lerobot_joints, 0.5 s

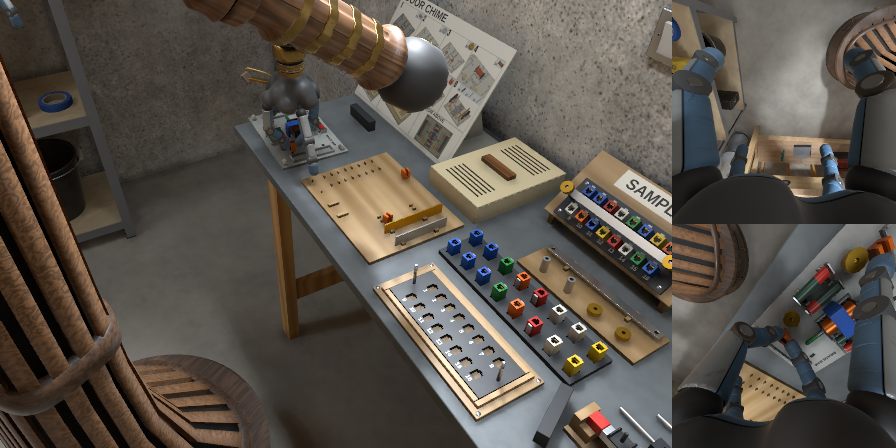R joints 36 56 -104 100 55 -81 100, 578 -42 41, 0 4 -100, 87 -50 -2, 10, tips 0 -15 178, 131 0 170, 0 15 179, -126 0 171. L joints 3 75 94 125 -75 -96 -15, 293 654 277, 0 0 -100, 39 -92 0, 195, tips 0 110 179, 110 0 179, 0 -110 179, -110 0 179. Torso joints 532. Base. Camera -300 -779 788, 61 43 -66, 57 -82 0
{"right_j1.pos": 36.2, "right_j2.pos": 56.4, "right_j3.pos": -104.2, "right_j4.pos": 99.9, "right_j5.pos": 54.7, "right_j6.pos": -81.5, "right_j7.pos": 99.9, "right_grip.pos": 5, "right_thumb_x.pos": 0.0, "right_thumb_y.pos": -14.8, "right_thumb_z.pos": 178.0, "right_index_x.pos": 131.2, "right_index_y.pos": -0.2, "right_index_z.pos": 169.5, "right_middle_x.pos": -0.2, "right_middle_y.pos": 14.9, "right_middle_z.pos": 179.2, "right_ring_x.pos": -126.1, "right_ring_y.pos": -0.1, "right_ring_z.pos": 171.3, "left_j1.pos": 2.8, "left_j2.pos": 74.7, "left_j3.pos": 93.6, "left_j4.pos": 125.4, "left_j5.pos": -75.2, "left_j6.pos": -95.9, "left_j7.pos": -15.2, "left_grip.pos": 100, "left_thumb_x.pos": 0.0, "left_thumb_y.pos": 109.8, "left_thumb_z.pos": 178.8, "left_index_x.pos": 109.8, "left_index_y.pos": 0.0, "left_index_z.pos": 178.8, "left_middle_x.pos": 0.0, "left_middle_y.pos": -109.8, "left_middle_z.pos": 178.8, "left_ring_x.pos": -109.8, "left_ring_y.pos": 0.0, "left_ring_z.pos": 178.8, "t1.pos": 531.9, "forward.pos": 0.0, "left.pos": 0.0, "turn_left.pos": 0.0}

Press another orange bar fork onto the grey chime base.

{"right_j1.pos": 35.8, "right_j2.pos": 56.0, "right_j3.pos": -105.3, "right_j4.pos": 100.1, "right_j5.pos": 51.7, "right_j6.pos": -81.6, "right_j7.pos": 101.9, "right_grip.pos": 0, "right_thumb_x.pos": 0.0, "right_thumb_y.pos": -11.5, "right_thumb_z.pos": 176.3, "right_index_x.pos": 135.4, "right_index_y.pos": -0.2, "right_index_z.pos": 166.3, "right_middle_x.pos": -0.2, "right_middle_y.pos": 9.0, "right_middle_z.pos": 176.2, "right_ring_x.pos": -126.2, "right_ring_y.pos": -0.1, "right_ring_z.pos": 171.2, "left_j1.pos": 2.7, "left_j2.pos": 74.7, "left_j3.pos": 93.6, "left_j4.pos": 125.4, "left_j5.pos": -75.2, "left_j6.pos": -95.8, "left_j7.pos": -15.1, "left_grip.pos": 100, "left_thumb_x.pos": 0.0, "left_thumb_y.pos": 109.8, "left_thumb_z.pos": 178.8, "left_index_x.pos": 109.9, "left_index_y.pos": 0.0, "left_index_z.pos": 178.8, "left_middle_x.pos": 0.0, "left_middle_y.pos": -109.9, "left_middle_z.pos": 178.8, "left_ring_x.pos": -109.9, "left_ring_y.pos": 0.0, "left_ring_z.pos": 178.8, "t1.pos": 531.9, "forward.pos": 0.0, "left.pos": 0.0, "turn_left.pos": 0.0}
